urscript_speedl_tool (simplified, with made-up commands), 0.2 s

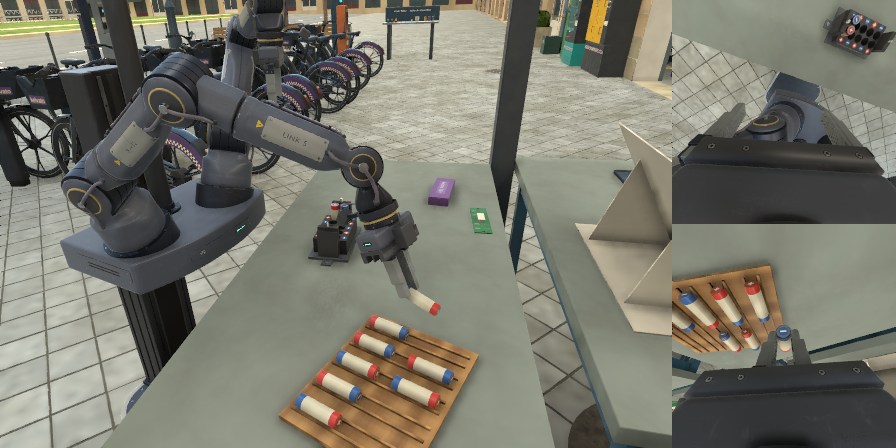R 108 442 620, 34 90 -27, 62 0 78, 19. L -165 206 1158, 0 100 -1, 1 -1 -100, 110. Base. Camera 529, -2 45 89, 100 4 0

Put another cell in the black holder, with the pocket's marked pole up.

right: speedl(in_tool([0.167, 0.126, -0.182, 0.08, 1.02, 0.27]), a=5)
right: rq_move(255)
left: speedl(in_tool([0.000, 0.000, 0.000, 0.00, 0.00, 0.00]), a=5)
left: rq_move(0)
set_base([0.000, 0.000, 0.00])
